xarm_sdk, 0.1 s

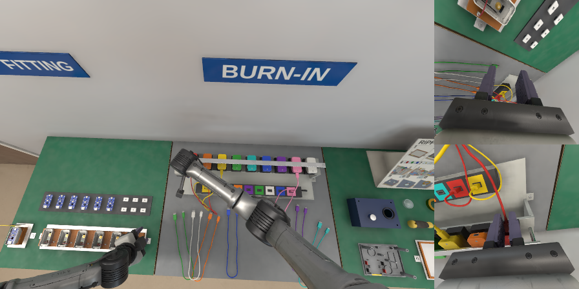R 391 112 142, 0 -2 -100, 4 100 -2, 11. L 145 293 153, 38 -1 -92, 85 40 35, 38. Base. Head 0 69. Camera 215 0 941, 36 0 -93, 0 -100 0
right.set_servo_cartesian([390.7, 112.2, 142.3, -179.0, -0.2, 177.5])
right.set_gripper_position(103)
left.set_servo_cartesian([145.2, 293.0, 152.8, 159.4, 9.2, 111.9])
left.set_gripper_position(343)
base.move(0.0, 0.0, 0.0)
head.move(-0.1, 68.7)

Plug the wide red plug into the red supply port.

right.set_servo_cartesian([402.6, 112.2, 142.3, -179.2, 0.6, 177.6])
right.set_gripper_position(4)
left.set_servo_cartesian([148.1, 293.4, 153.3, 159.3, 9.2, 111.9])
base.move(0.1, 0.1, 0.0)
